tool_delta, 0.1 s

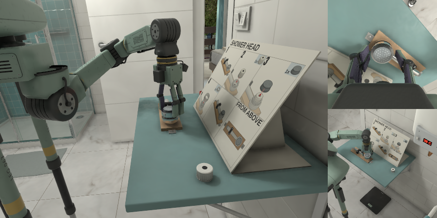R 3 261 636, 0 100 0, -65 0 76, 68. Camera 327, -2 38 92, 100 6 0

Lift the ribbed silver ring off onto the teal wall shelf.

R500500500500500555500
